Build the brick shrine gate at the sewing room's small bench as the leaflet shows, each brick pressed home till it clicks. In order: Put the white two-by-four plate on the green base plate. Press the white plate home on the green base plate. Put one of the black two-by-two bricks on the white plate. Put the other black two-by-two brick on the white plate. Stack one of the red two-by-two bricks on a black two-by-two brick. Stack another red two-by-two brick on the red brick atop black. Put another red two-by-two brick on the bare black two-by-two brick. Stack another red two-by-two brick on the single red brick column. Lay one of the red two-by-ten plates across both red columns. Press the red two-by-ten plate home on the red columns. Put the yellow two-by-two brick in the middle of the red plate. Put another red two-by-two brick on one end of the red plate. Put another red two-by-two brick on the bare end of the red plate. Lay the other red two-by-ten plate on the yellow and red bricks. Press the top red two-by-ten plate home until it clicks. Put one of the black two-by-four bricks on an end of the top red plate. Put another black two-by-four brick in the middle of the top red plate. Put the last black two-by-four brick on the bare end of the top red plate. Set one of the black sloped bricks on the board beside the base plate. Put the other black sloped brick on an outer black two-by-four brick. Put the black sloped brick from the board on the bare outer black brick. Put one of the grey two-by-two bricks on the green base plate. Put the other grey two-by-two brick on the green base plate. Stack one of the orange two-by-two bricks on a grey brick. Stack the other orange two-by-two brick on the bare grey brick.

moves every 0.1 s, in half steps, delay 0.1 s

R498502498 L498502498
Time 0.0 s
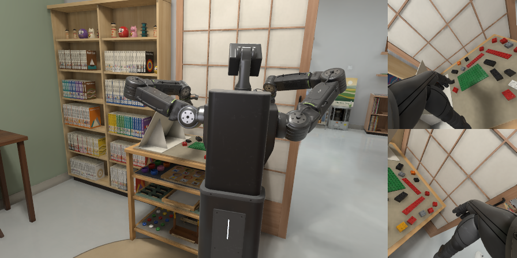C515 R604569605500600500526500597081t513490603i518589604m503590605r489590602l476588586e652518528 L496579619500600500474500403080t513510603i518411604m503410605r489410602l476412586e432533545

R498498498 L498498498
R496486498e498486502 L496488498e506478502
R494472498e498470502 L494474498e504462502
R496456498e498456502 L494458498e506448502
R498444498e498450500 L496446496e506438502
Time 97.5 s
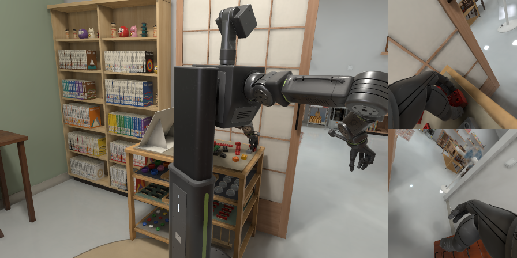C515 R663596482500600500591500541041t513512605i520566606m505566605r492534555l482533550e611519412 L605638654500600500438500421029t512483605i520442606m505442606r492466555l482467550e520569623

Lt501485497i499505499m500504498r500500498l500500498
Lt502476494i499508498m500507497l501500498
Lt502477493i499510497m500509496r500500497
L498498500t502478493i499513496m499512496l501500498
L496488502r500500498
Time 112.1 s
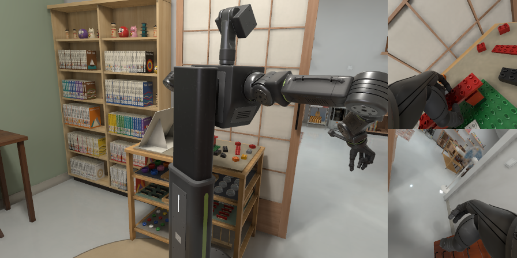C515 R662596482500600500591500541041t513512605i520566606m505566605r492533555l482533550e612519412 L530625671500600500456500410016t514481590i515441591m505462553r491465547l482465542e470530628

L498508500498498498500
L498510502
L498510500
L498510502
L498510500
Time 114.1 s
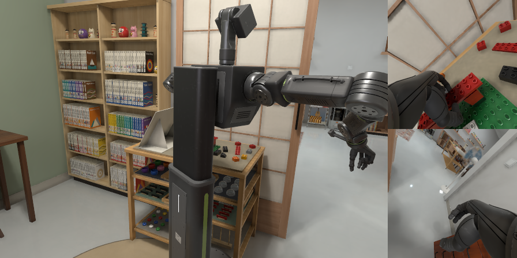C515 R663596482500600500591500541041t513512605i520566606m505566605r492533555l482533550e612519412 L530628672501600499457500410015t514480589i515442590m505462553r491465547l482465542e471532628

hold
Lt500493499i501509498
Lt500498499i500503499
Lt500501500i500500499
Lt500502500i500499500
Lt500503500i500499500
Lt500503500i500498500
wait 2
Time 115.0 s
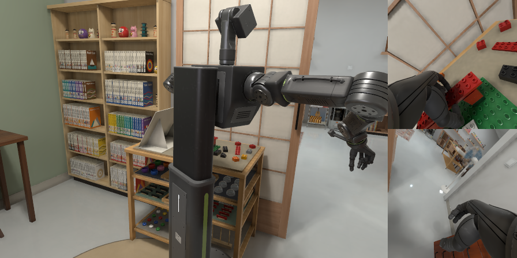C515 R663596482500600500591500541041t513512605i520566606m505566605r492533555l482533550e612519412 L530628672501600499457500410021t514484589i514438590m505462553r491465547l482465542e471533628

Li500499501m500501504r500502502l500501501
L498494498i499499501m500500505r500501505l500502504
L498486500t500501501i499499501m500500505l500501503
L492478501m500500505r500500503l501501505
L486474505i500499500m500501504r500500502
L482480507502502502500m500501503l501500503
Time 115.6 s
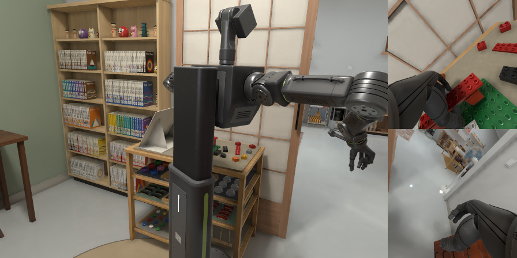C515 R663596482500600500591500541041t513512605i520566606m505566605r492533555l482533550e612519412 L529625672501600499457500410022t514485590i514437591m505463560r491466552l482467547e470529628

L482490507r500500502
L486500505m500500501l500500501
Lr500500502l500500501
L496502500
Lt500498500i500503500
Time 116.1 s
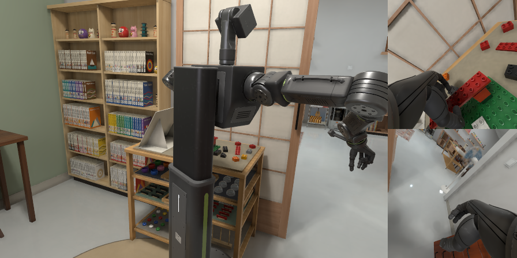C515 R662596482500600500591500541041t513512605i520566606m505566605r492533555l482533550e612519412 L526623674500600500456500410022t514485590i514436591m505463562r491466555l482467550e469527628

Lt501492500i501508500
Li500505500
Lt500496499i500503499m500500499l500500499
Lt499503500i500502500m500500501l501500500
Lt499500500i501504500
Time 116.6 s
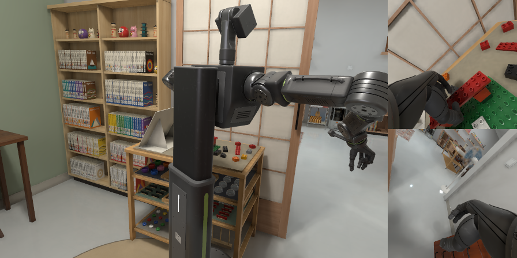C515 R662596482500600500591500541041t513512605i520566606m505566605r492533555l482533550e612519412 L526623674500600500456500410012t514478590i514443591m505463562r491466555l482467550e469527628

Lt500498501i500504501m500500501
Lt501496500i500504500
Lt501496500i500502500
Lt500496500
Lt500497498i501504498m500500499
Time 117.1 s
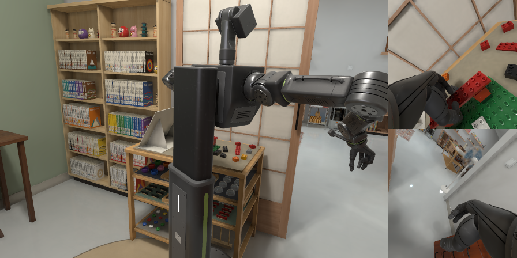C515 R662596482500600500591500541041t513512605i520566606m505566605r492533555l482533550e612519412 L526623674500600500456500410007t514476591i515447591m505464563r491466555l483467550e469527628

Lt500500499i500501500
Lt500500499i500502499
L498508500t501495498i501505498m500500498r500500498l500500498
L498518498t500499501i500499501m500500501r500501500l499500500
L498526498m500500501r500500501l500500501
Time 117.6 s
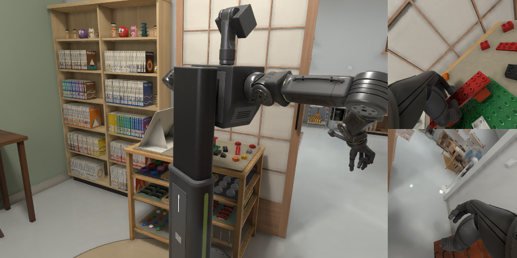C515 R662596482500600500591500541041t513512605i520566606m505566605r492533555l482533550e612519412 L526624674500600500456500410003t514473589i515450590m505464561r491466555l483467550e469527628

L500528498l500500501
L498534498t500502502i499496502
L500538500t500503503i499495503
L498536500t500504503
Lt500504504i498494505
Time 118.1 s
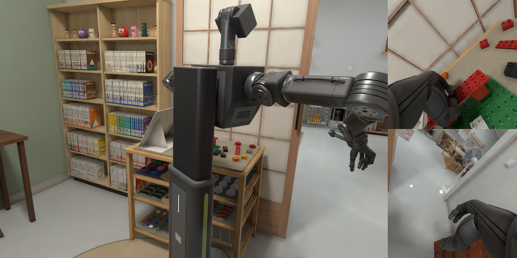C515 R662596481500600500591500541041t513512605i520566606m505566605r492533555l482533550e612519412 L526626673501600501456501410001t515471588i516451588m505464562r491466556l482467550e470530628

L500520500t500503504
L500504500t500499502i499498503m500500499r500500499l500500499
L500486500t501497501i500501502m500500497r500500497l501500498
L500468500t501496499i500503500m500500498r500500498
L500448500t500501501i500498501
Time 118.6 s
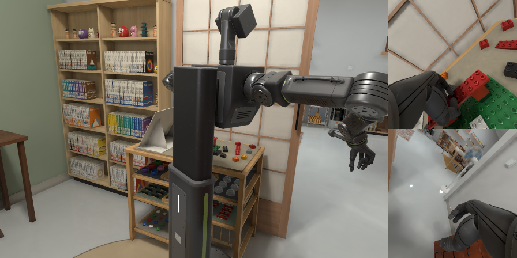C515 R662596482500600500591500541041t513512605i520566606m505566605r492533555l482533550e611519412 L526625674500600500456500410000t515470589i515451590m505464560r491466554l482467549e469527628

L498440496t498512502i498489502m500500501r500500501l500500501
L498452496t498517503i498483502m500500502r500500502
L498470498t499515502
L498488500t499509501i499493500l500500501
L498496500t500504499m500500501
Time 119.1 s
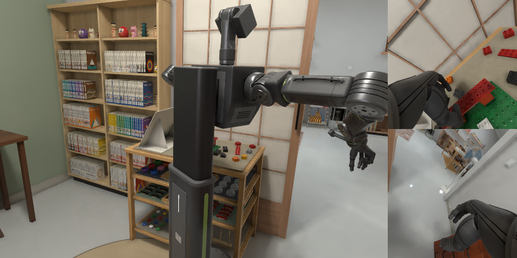C515 R662596482500600500591500541041t513512605i520566606m505566605r492533555l482533550e612519412 L526615673500600500456500410023t513485591i514435592m505464562r492466555l482467550e468520627

hold
hold
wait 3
Lt500500501i500499501
Lt500503507i500494508m499499510
Lt501510512i502485513m499488529
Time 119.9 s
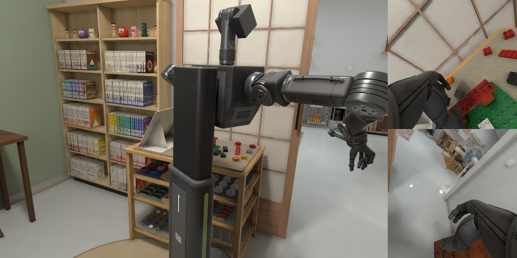C515 R662596482500600500591500541041t513512605i520566606m505566605r492533555l482533550e612519412 L526614674500600500456500410026t513488591i513433592m505464563r492466555l482467550e468520627

Lt500518511i505481510m499468538
Lt501519506i506486504m501452530
Lt499512501m501460513
Li503498500m501477502
Lt499502500i501499500m500491500
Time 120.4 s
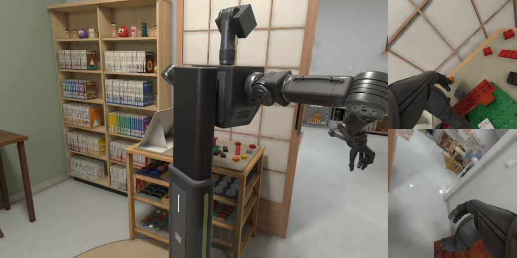C515 R662596482500600500591500541041t513512605i520566606m505566605r492533555l482533550e612519412 L526614674500600500456500410080t514509604i519412604m505416606r492466555l482467550e468520627

Lm500497500
hold
L500498496500502500500t499490501i500505501m500505499
L505490492500506500500t499486501i500511501m500511499
L515482483500514500500t500488501i500512501m500511500
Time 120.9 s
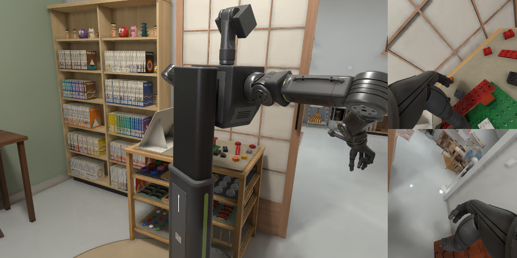C515 R662596482500600500591500541041t513512605i520566606m505566605r492533555l482533550e612519412 L526614673500600500456500410080t513509604i520412605m505412605r492466555l482467550e468519627

L528480468500522500500i500511500m500513501
L541484455500532500500t500495500i500511500m500512500
L549488447500540500500i500509500m500510500
L554492443500544500500t500498498i500504500
L556496441500544500500i500503500
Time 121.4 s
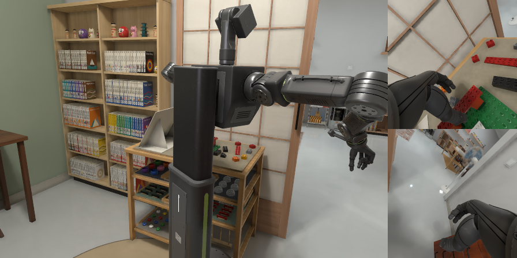C515 R662596482500600500591500541041t513512605i520566606m505566605r492533555l482533550e612519412 L534610666500600500438500422049t512494605i520432606m505433605r492466555l482467550e468517627

L556500439500544498500t500496500
L556504439500544498500t500495500
L556506439500546498500t500497500i500502499m500502499
L556508439498546500500t500491499i500505499m500505499r500500499l500500499
L556510439498546500500t500498500i501500500m500501500r500501500l501500500
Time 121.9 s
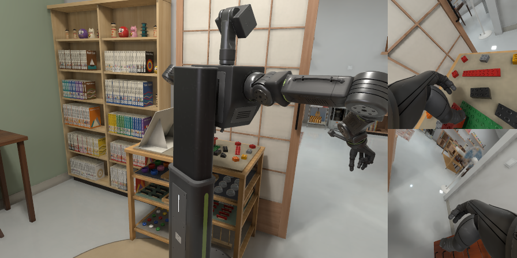C515 R662596482500600500591500541041t513512605i520566606m505566605r492533555l482533550e612519412 L547610653500600501415500447041t513489604i520435605m505435605r492466555l482467550e470523628

L556510441500544500500i500498500m500498500r500500501
L556512441500544498500r500500501
L556514441500546498500m500498500
L558516440500546500500e524558504
L556518439500546500500e530556504
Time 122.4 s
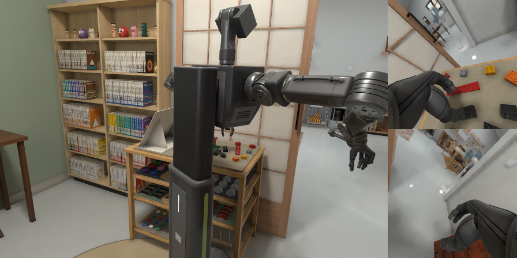C515 R663596482500600500591500541041t513512605i520566606m505566605r492533555l482533550e612519412 L560613640500600500402500479040t513487604i520434605m505434605r492466556l483467550e473536629

L558520440500546500500e536556504
L556524439500546500500
L556528441500546500500
L556532441500544498500
L556538443500542498500
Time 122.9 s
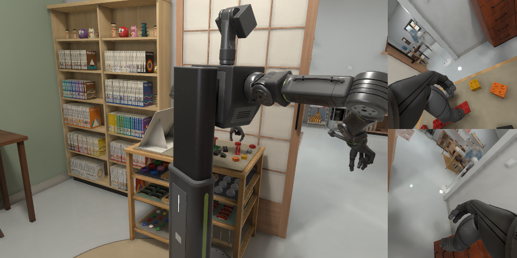C515 R663596482500600500591500541041t513512605i520566606m505566605r492533555l482533550e611519412 L573617627499600500401499513040t513487604i520434605m505434605r492466556l483467550e482550629

L551546447500540500500
L541548457500534500500
L524546471500522500500
L511534485
hold
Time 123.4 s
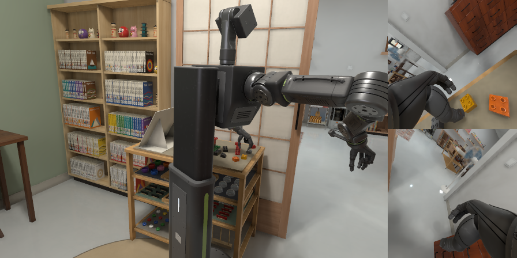C515 R663596482500600500591500541041t513512605i520566606m505566605r492533555l482533550e611519412 L582627618500600500407500537040t513487604i520434605m505434605r492466556l483467550e492560627

hold
hold
hold
L500510500
L500522500
L498540500
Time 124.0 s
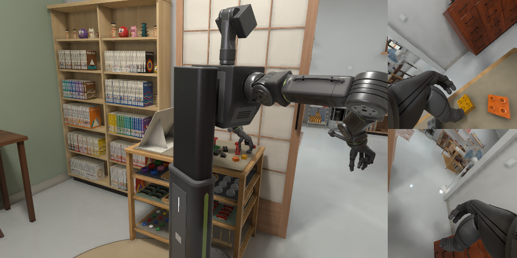C515 R663596482500600500591500541041t513512605i520566606m505566605r492534555l482533550e611519412 L582628618500600500407500537040t513487604i520434605m505434605r492466556l483467550e492561627

L498550500
L498548500
L500538500
hold
L498512500
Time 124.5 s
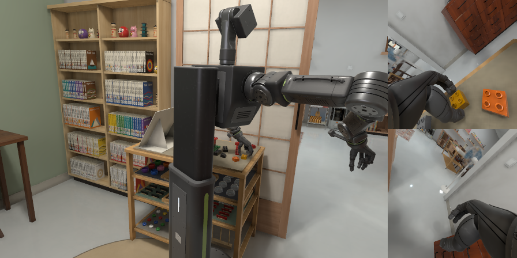C515 R663596482500600500591500541041t513512605i520566606m505566605r492533555l482533550e611519412 L583638618500600500407500538040t513487604i520434605m505434605r492466556l483467550e494566624

hold
Lt500497500i500502500m500502500
Lt500495500i500504500m500504500
Lt500495500i500504500m500504500
Lt500496500i500504500m500504500
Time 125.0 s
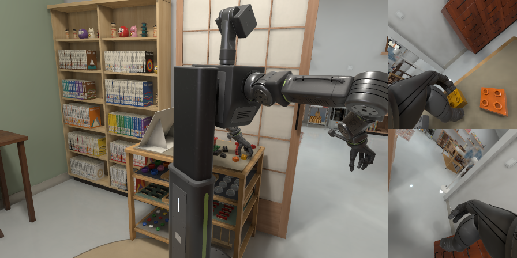C515 R663596482500600500591500541041t513512605i520566606m505566605r492533555l482533550e611519412 L583638618500600500407500537034t513484604i520437605m505437605r492466556l483467550e494566624

Lt500496500i500504500m500504500
Lt500496500i500504500m500504500
Lt500500499i500499500m500499500
Lt501492498i500503499m500503499r500500499l500500499
Lt501483496i499507499m500507498r500500497l500500498
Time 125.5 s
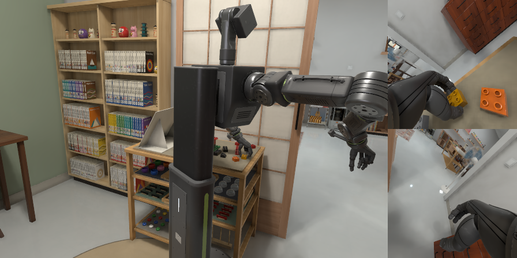C515 R663596482500600500591500541041t513512605i520566606m505566605r492533555l482533550e611519412 L583638618500600500407500537030t513482604i520439605m505439605r492466556l483467550e494566624

Lt502478494i499511498m500511497
L498498500r500500497l501500498
L496488502t502479494i499512497m500511496l501500498
L494476506500496500500r500500498
L481458519500486500500r500500498l500500498
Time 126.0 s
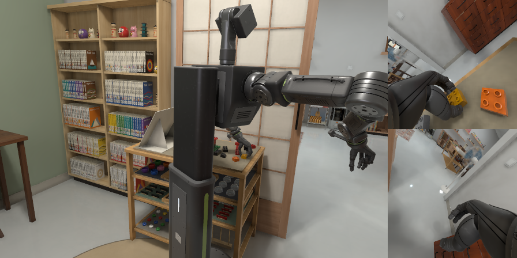C515 R663596482500600500591500541041t513512605i520566606m505566605r492533555l482533550e611519412 L582636618500600500407500537026t513480604i520441605m506440605r492466552l483467547e493565625

L466446532500474500500
L453444545500466498500i499511497r500500498l500500498
L447448553500460498500
L442458556498456500500
L440464558498454500500r500499498l500499499
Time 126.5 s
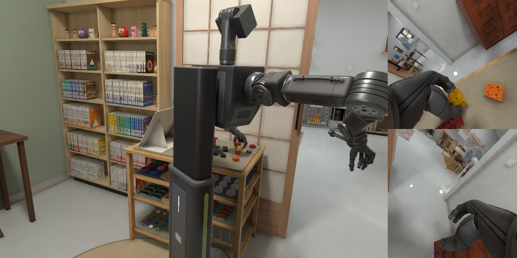C515 R662596482500600500591500541041t513512605i520566606m505566605r492533555l482533550e611519412 L573625628500600500401500512026t513480604i520441605m506441605r492467549l482467544e482553628

L440470558500454500500
L440474558500456500500
L442478556500456500500
L440482556500456500500
L440484556500454500500
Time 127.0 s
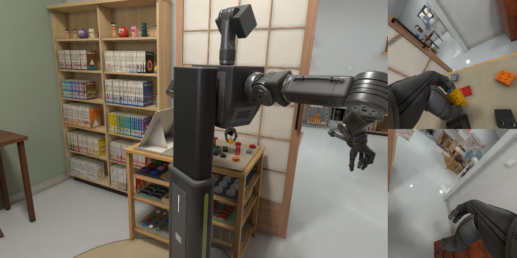C515 R663596482500600500591500541041t513512605i520566606m505566605r492533555l482533550e611519412 L560619640500600500402500478026t513480604i520441605m506441605r492466548l482466544e473539628

L442484558500454500500r499499499l500499499
L442486558500454500500
L442488556500454500500
L440490556500454500500
L440492558500454500500
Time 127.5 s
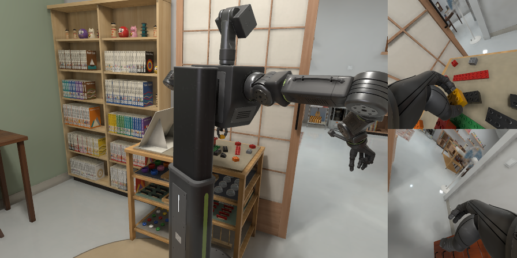C515 R663596482500600500591500541041t513512605i520566606m505566605r492533555l482533550e612519412 L547616653500600500416500446026t513480604i520441605m506441605r491465547l482465543e470526629

L440496558500454500500
L440498558500454500500
L440500556500454500500
L440502556502454500500
L445508553500458500500
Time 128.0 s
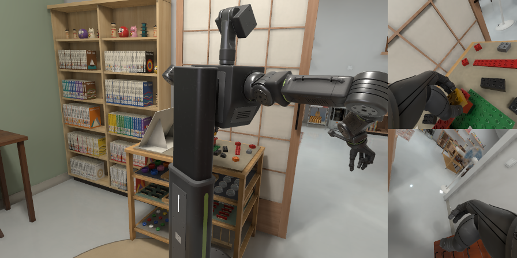C515 R662596482500600500591500541041t513512605i520566606m505566605r492533555l482533550e612519412 L534615666501600499439500421026t513480604i520441605m506441605r491465547l482465543e469520628

L449514549502462500500
L462520536500472500500
L475522522502480500500
L487518509
hold
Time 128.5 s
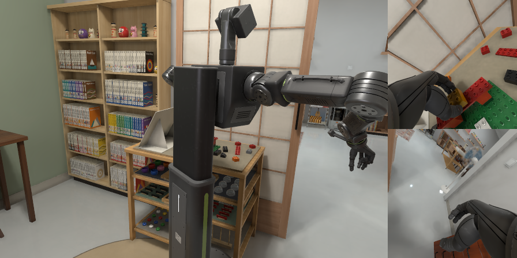C515 R662596482500600500591500541041t513512605i520566606m505566605r492533555l482533550e612519412 L526619673501600500456500410026t513480604i520441605m506441605r491465547l482465543e469522628

Lt503478493r500499500
hold
hold
L498502500
L498502500500498500500
L496506500
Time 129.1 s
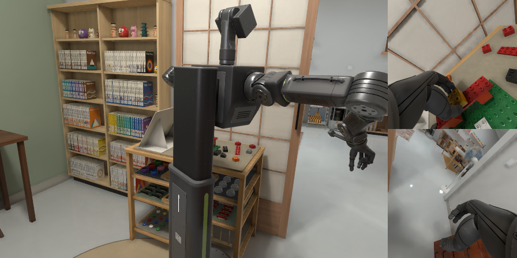C515 R662596482500600500591500541041t513512605i520566606m505566605r492533555l482533550e612519412 L526619673501600500457501410026t513480604i520441605m506441605r491464547l482465543e469523628

L498508500
L498510500
L498508500
L500506500
L502504498
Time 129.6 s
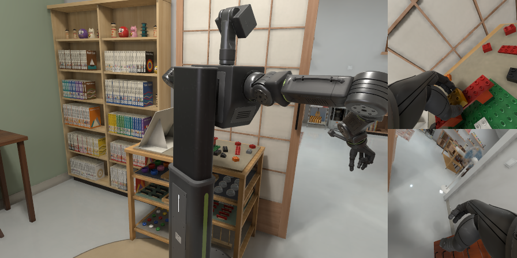C515 R662596482500600500591500541041t513512605i520566606m505566605r492533555l482533550e612519412 L526620674501600500457500410026t513480604i520441605m506441605r491464547l482465543e469524628

L502504500
L500504504
L496504504
L494506502
L494506498
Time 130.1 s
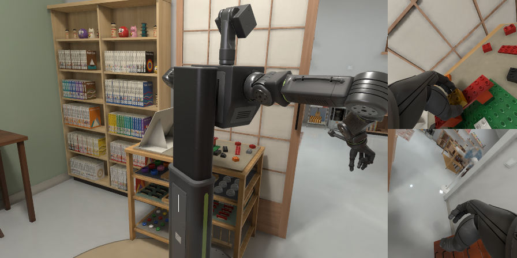C515 R662596482500600500591500541041t513512605i520566606m505566605r492533555l482533550e612519412 L526620674501600500457500410026t513480604i520441605m506441605r491464547l482465543e469524628

L496506496
L498510498
L500516498
L500520500
L498522500
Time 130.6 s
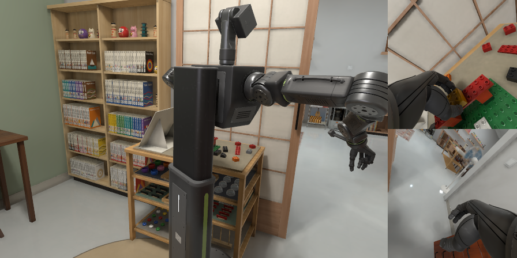C515 R662596482500600500591500541041t513512605i520566606m505566605r492533555l482533550e612519412 L526621673501600501457501410026t513480604i520441605m506441604r491464547l482465543e469525628

hold
hold
L498508500
L498502500
L498500500
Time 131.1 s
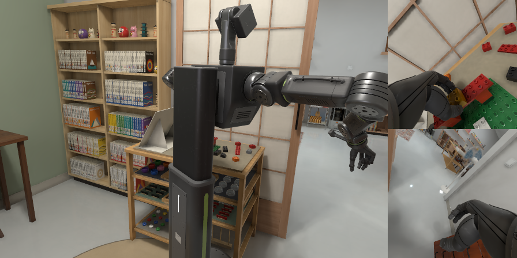C515 R663596482500600500591500541041t513512605i520566606m505566605r492533555l482533550e612519412 L526621674501600500457501410026t513480604i520441605m506441604r491464547l482465543e469525628

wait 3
Lt501489498i499505499m499505499
Lt500501500i500501500m500501500
Li500499500m500499500
Lt500501500i500498500m500498500
Lt500501500i500498500m500498500
Lt500502500i500498500m500498500
Li500499500
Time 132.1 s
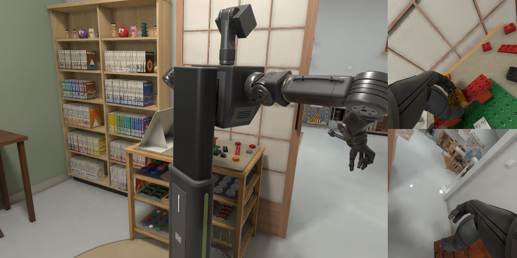C515 R662596482500600500591500541041t513512605i520566606m505566605r492533555l482533550e612519412 L526621674501600500457500410033t513483604i520438605m506437605r491464547l482465543e469525628

Lt500502500m500500499r500500501l500500501
L498494500t500504500i500497500m500497500r500500503l500501503
L498482500r500501503
L508462499500502500500i500497500r500502505l501501504
L524442496500506500500r500500503l500500503
L552436495500514500500r500500503
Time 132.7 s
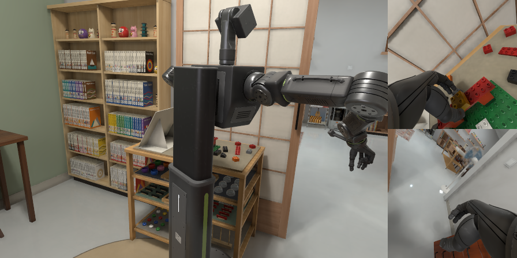C515 R662596482500600500591500541041t513512605i520566606m505566605r492533555l482533550e612519412 L528615674500600500456501410040t513487604i520434605m506435605r491466552l482466547e469520628

L587448494500522500500l500500501
L611470493500528500500r500500502l500500501
L625490494500530500500m500499500
L629502494500532500500r500500501
L631510494500534498500r500501501
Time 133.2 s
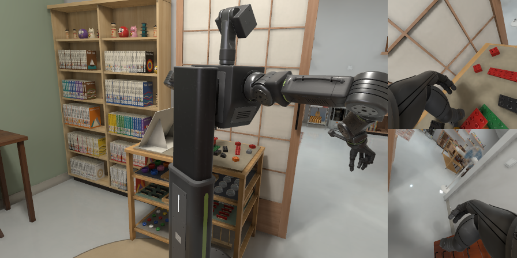C515 R663596482500600500591500541041t513512605i520566606m505566605r492533555l482533550e612519412 L551609673500600500440500420040t513487604i520434605m506434605r491465555l481466549e473535629

L631516492500534498500e576612503
L631522492500534498500
L631528492502532500500
L629532492502532500500
L627538492502532500500
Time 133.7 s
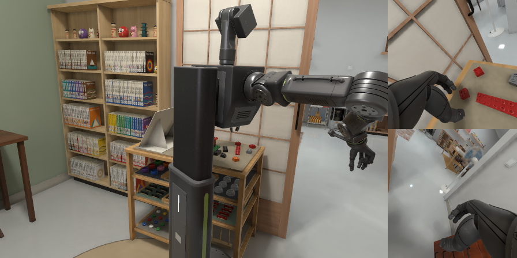C515 R663596482500600500591500541041t513512605i520566606m505566605r492533555l482533550e612519412 L579613672500600499422499437041t513487604i520434605m506434605r491466555l481466549e493557629

L625544492502532500500
L617550493502530500500
L605556495502526498500
L580556495502520498500
L550548497
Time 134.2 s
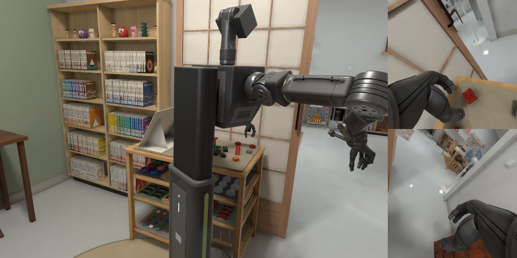C515 R663596482500600500591500541041t513512605i520566606m505566605r492533555l482533550e611519412 L604624671500600499410499456041t513487604i520434605m506434605r491466555l481466549e519565625

L524536500504506500500
hold
hold
hold
hold
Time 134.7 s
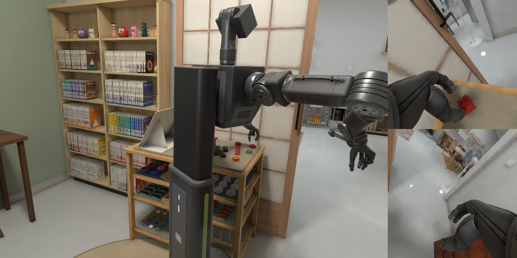C515 R663596482500600500591500541041t513512605i520566606m505566605r492533555l482533550e611519412 L607628671500600500409500458041t513487604i520434605m506434605r491466555l481466549e525566624

hold
hold
L496502502
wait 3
L498510500
L498522500
